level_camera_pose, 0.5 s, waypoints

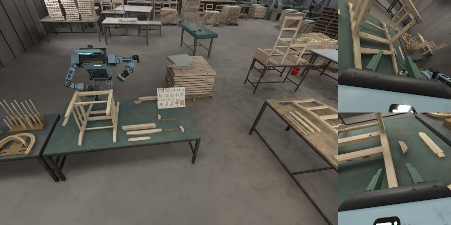R -1085 1433 1913, 2 48 -88, -99 -11 -9, 62. L -676 1170 2006, -53 33 -78, -79 -53 31, 62. Base. Camera 2130, 3 64 77, 100 -4 0
R229858728502548412401489491062 L331793752447533422421447531062 B500500500

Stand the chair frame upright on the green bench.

R230865742515552416402500483062 L331809758459540418413456521062
